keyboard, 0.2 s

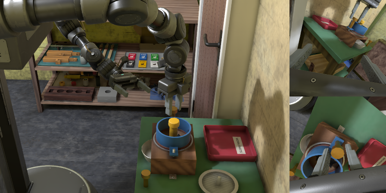R 97 658 990, 0 100 0, 74 0 67, 35. L -30 732 1225, 63 9 -77, -74 -22 -64, 110. Camera 793, 0 52 85, 100 0 0

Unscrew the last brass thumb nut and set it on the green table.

R> e21
